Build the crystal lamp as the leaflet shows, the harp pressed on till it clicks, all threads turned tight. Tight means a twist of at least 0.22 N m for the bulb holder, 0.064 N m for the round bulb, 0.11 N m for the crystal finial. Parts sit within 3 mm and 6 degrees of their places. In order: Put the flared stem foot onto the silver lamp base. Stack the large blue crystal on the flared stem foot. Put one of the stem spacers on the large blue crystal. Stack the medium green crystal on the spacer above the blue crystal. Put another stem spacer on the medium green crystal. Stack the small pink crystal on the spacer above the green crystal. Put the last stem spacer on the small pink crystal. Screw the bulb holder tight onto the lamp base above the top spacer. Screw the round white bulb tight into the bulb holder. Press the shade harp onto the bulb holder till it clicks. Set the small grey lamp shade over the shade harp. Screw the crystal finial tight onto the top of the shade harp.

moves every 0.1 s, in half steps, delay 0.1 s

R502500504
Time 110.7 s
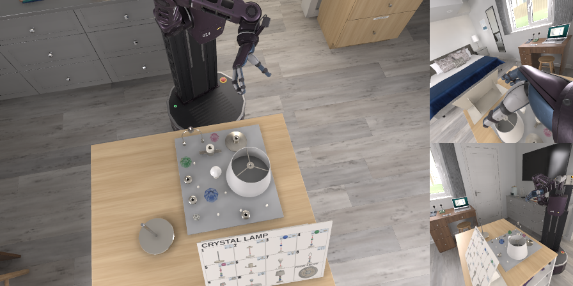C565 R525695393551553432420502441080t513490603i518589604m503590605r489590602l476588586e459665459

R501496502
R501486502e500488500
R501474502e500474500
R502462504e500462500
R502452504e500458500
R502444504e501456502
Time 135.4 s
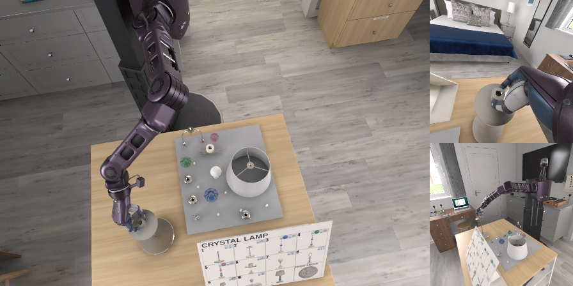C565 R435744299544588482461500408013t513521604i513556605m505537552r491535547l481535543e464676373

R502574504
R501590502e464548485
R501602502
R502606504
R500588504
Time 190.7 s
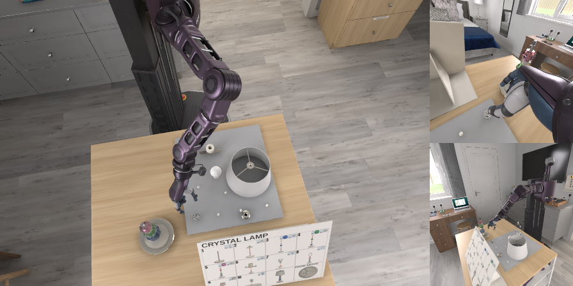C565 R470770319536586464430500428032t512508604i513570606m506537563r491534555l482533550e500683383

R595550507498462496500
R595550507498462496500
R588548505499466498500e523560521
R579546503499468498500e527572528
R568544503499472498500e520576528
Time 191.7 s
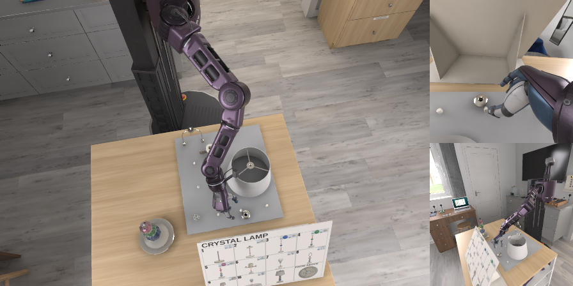C565 R510793321553584488477500403032t512508604i513571606m506537563r491534555l482533550e510713394

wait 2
R498498501
R504504500t500502500i500499500
R520524496t500507500i500495500m500500499l500500499e494538513
R536542492t500502500i500499500l501500500e489562522
R540546492t500506500i500495500l500500499e482564520
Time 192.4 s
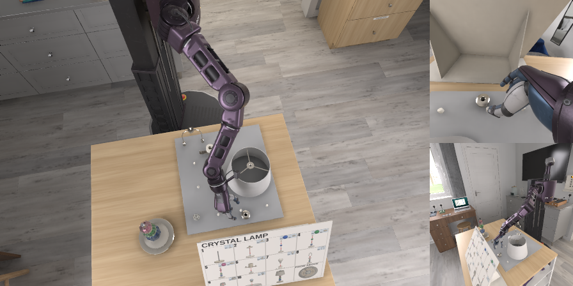C565 R512796321554584488478500402030t512510604i513569606m506537563r491534555l482533550e509716396

R535540495t500499500i500500499l501500500e476554514
R524534497m500500501e474546511
R515526500t500504500i500495500e477538507
R507512501t500510500i500489500e487524505
R503502501t500505499i500496500m500500499e493512505
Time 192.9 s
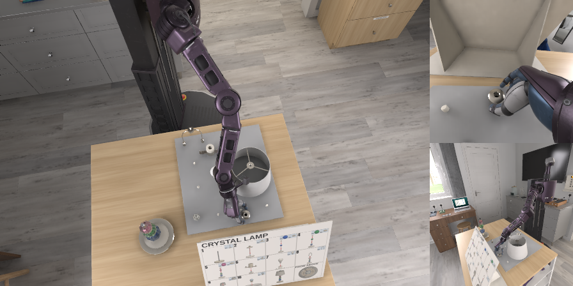C565 R520807319553584489478501402026t512513605i513566605m506537562r491534555l483533550e504730399

Rt501510498i501492498m500500497r500500498l500500498e495508504
Rt501513497i501488497
Rt501509498i501490498m500500497r500500498
Rt500504500i500495500m500500497r500500498l500500498
Ri501496500r500500498
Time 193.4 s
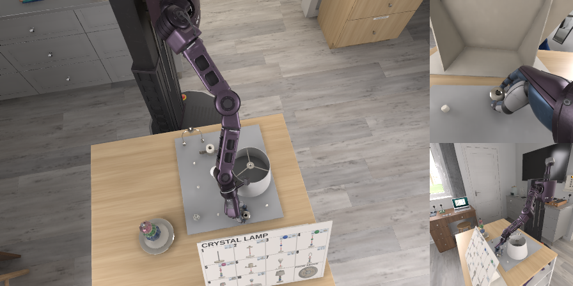C565 R521807319553584488478500402015t513520604i513559605m506537560r491534553l482533548e504732400

Rm500500497r500500498l500500498
Rr500500498
Rt501506499i501493499r500501498l500501498
R497498503
hold
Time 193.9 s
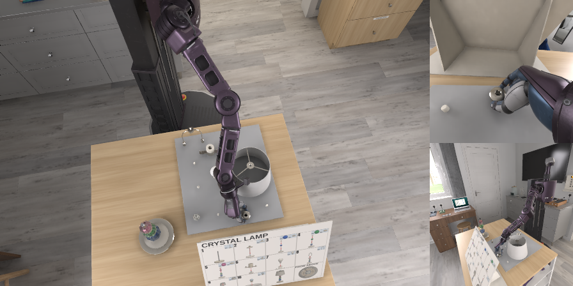C565 R521807319553584488478500402016t513519604i513559605m506537556r492534550l482534545e504732400

hold
R499472503e517494510
R494446502500502500500e534486521
R477426503498508501500e543474521
R456422503498514501500t500508498i500493498e540464514
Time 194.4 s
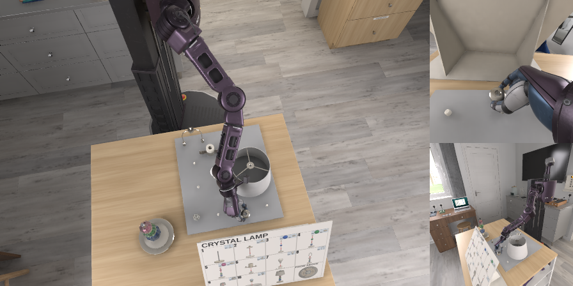C565 R519800319553584488477500403016t513519605i513559605m506537556r492535550l482534545e508730403

R434424501500518500500t501510498i501491498m500501499r500501499
R420430500502520499500t501511498i501490498m500501498r500501498l500501499
R410432497500520500500t501512497i501489497
R409432494500520500500t501513497i501487497m500500498l500501499
R411432489500520500500t501513497i502486497
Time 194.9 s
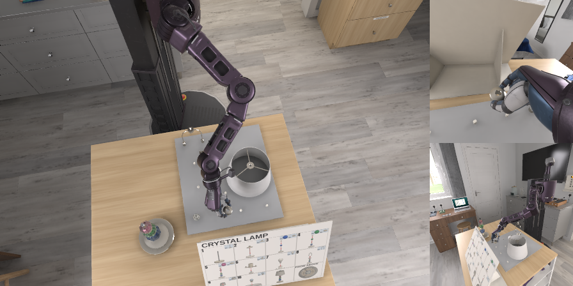C565 R501781318550584479461500408016t513520604i513559605m506538554r492536548l482535544e515720404

R410434487500520500500l500500499e488456464
R412434484500520500500t501511497i502489497r500501499
R413434481500520500500t501507499i501493499
R414434479500520500500t500506499i500494499m500500501r500500501l501500501
R413436477500522500500
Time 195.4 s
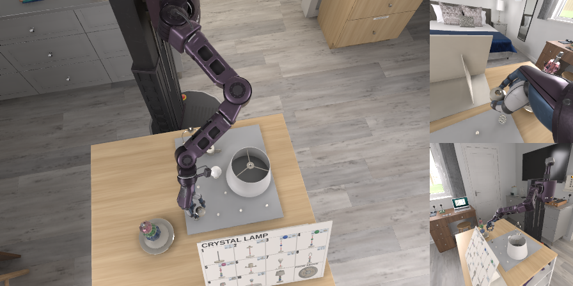C565 R477764313546584470445500416016t513520604i513559605m506537553r492537547l481535543e512710395

R411438478500522500500m500500502l501499502
R409440477500520500500t501506499r500499501
R412446475500518500500
R414452474498518501500
R420462478498518501500
